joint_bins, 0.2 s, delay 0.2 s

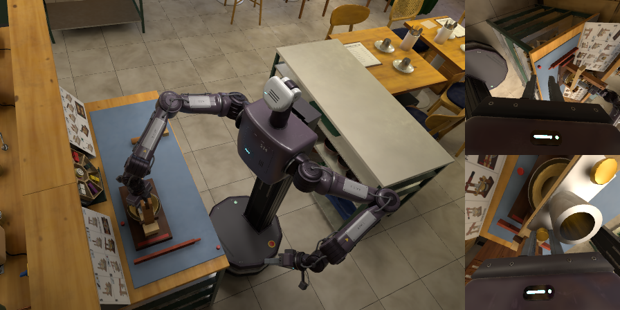R joints 104 23 -118 67 -71 31 18, 583 -154 197, -9 17 -98, -89 -45 1, 25. L joints 90 127 -103 130 -50 28 -29, 311 350 209, 42 -58 -69, 64 -35 68, 23. Torso joints 739. Base. Camera 847 504 1490, -46 -41 -79, -77 62 13

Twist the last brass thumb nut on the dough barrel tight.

120 140 145 144 127 103 199 36 128 128 128 128 128 128 128 54 128 128 128 128
